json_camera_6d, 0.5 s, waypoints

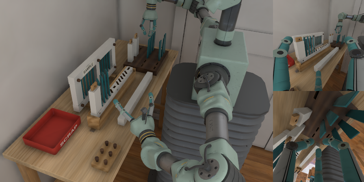R 77 -367 1560, -8 87 49, 94 22 -25, 27, tips 0 -22 146, 19 11 146, -19 11 147. L -12 61 981, -31 -63 71, 84 -53 -10, 142, tips 0 82 147, 71 -41 147, -71 -41 147. Base. Camera 847, 2 -79 -61
{"right": {"position": [0.077, -0.367, 1.560], "rotation": [0.322, -0.439, 0.839, 0.944, 0.220, -0.247], "gripper": 0.027, "thumb": [0.000, -0.022, 0.146], "index": [0.019, 0.011, 0.146], "middle": [-0.019, 0.011, 0.147]}, "left": {"position": [-0.012, 0.061, 0.981], "rotation": [-0.442, -0.563, -0.698, 0.841, -0.532, -0.104], "gripper": 0.142, "thumb": [0.000, 0.082, 0.147], "index": [0.071, -0.041, 0.147], "middle": [-0.071, -0.041, 0.147]}, "base": [0.000, 0.000, 0.000]}

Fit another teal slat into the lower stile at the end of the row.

{"right": {"position": [0.086, -0.363, 1.589], "rotation": [0.351, -0.436, 0.828, 0.934, 0.231, -0.274], "gripper": 0.028, "thumb": [0.000, -0.022, 0.146], "index": [0.019, 0.011, 0.146], "middle": [-0.019, 0.011, 0.147]}, "left": {"position": [-0.012, 0.061, 0.981], "rotation": [-0.443, -0.563, -0.698, 0.840, -0.532, -0.104], "gripper": 0.142, "thumb": [0.000, 0.082, 0.147], "index": [0.071, -0.041, 0.147], "middle": [-0.071, -0.041, 0.147]}, "base": [0.000, 0.000, 0.000]}
